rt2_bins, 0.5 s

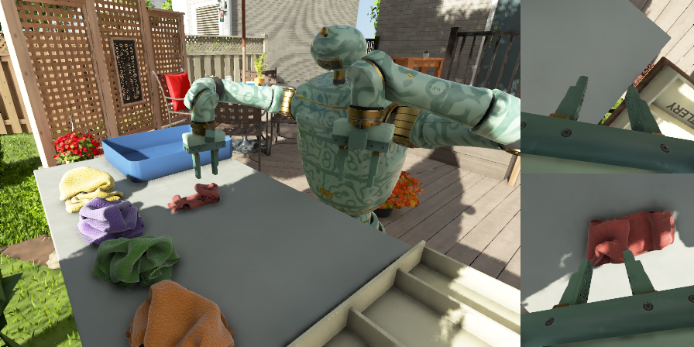R 588 -114 888, 0 0 -100, 100 -8 0, 42. L 444 288 972, 0 -1 -100, -35 94 0, 50. Base. Camera 975 620 1232, -58 -72 -39, -78 62 1

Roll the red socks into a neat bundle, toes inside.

0 119 129 117 127 117 119 149 128 128 128 128 128 128 139 128 128 128
